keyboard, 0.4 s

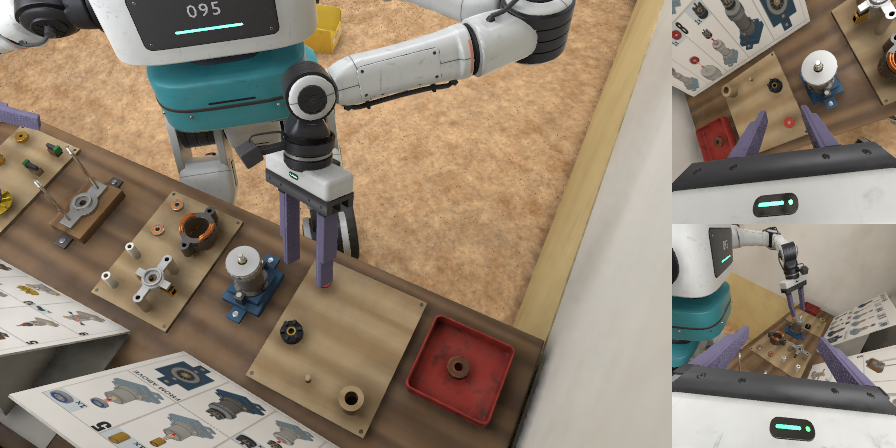R -476 564 475, 93 36 -7, -3 -11 -99, 128. L -81 709 370, -8 89 -46, -69 28 66, 63. Camera 788, -5 85 53, 100 6 0

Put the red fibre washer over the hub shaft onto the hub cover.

L> d17 f19 k2 q28 j17
